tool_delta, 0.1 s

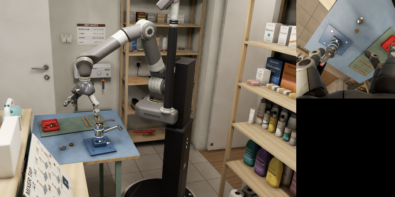R -328 605 1487, -1 100 1, -86 -2 50, 124, tips 0 -76 176, 30 125 157, 0 70 178, -30 125 157. Base. Camera 834, 2 33 94, 100 -5 0

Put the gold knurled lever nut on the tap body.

R520536511499501460484t500507499i500500500m500487500r500500501 B500500500
